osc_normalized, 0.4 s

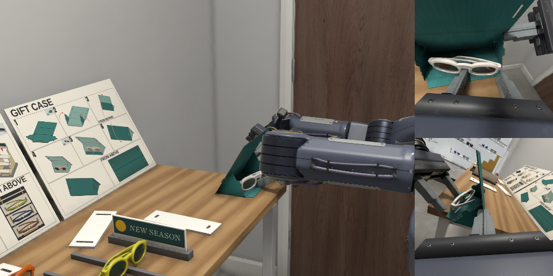R 644 -166 56, 5 99 -15, 86 3 50, 0. L 564 -101 17, 84 -22 -50, -25 -97 0, 66. Base. Camera 66 1180 554, 45 -84 -29, -88 -47 -3

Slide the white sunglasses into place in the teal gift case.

[0.000, 0.000, 0.000, 0.000, 0.000, 0.000, 1.00, 0.049, -0.010, -0.009, 0.000, 0.000, 0.000, -0.19, 0.000, 0.000, 0.000]
